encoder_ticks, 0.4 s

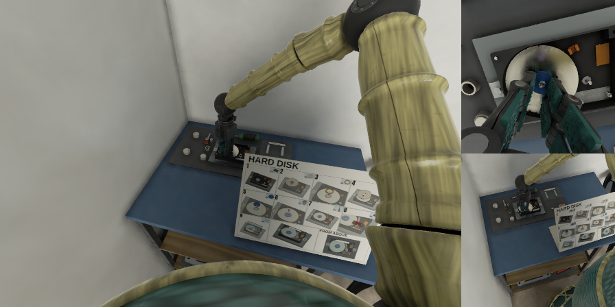R joints 118 16 35 95 123 46 103, 781 -80 57, 0 1 -100, -78 -62 0, 19. Torso joints 668. Base. Head -8 46. Camera 130 -13 698, 69 -9 -72, -13 -99 0
3388,2229,2443,3124,3451,2575,3215,19,668,0,0,2048,1960,2569

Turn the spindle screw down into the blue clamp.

3344,2295,2527,3133,3346,2646,2676,19,669,0,0,2048,1961,2569
